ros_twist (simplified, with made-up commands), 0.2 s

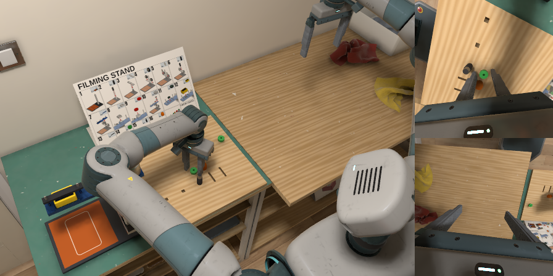R 683 -400 347, 0 0 -100, 0 100 0, 128. L 609 115 37, 0 0 -100, 81 59 0, 42. Camera -92 431 1123, 57 -30 -76, -44 -90 2

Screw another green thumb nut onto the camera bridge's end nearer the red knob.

right_twist: {linear: {x: 0.000, y: 0.000, z: 0.000}, angular: {x: 0.00, y: 0.00, z: 0.00}}
right_gripper: {position: 0.128}
left_twist: {linear: {x: 0.001, y: 0.000, z: -0.002}, angular: {x: 0.00, y: 0.00, z: 0.00}}
left_gripper: {position: 0.042}
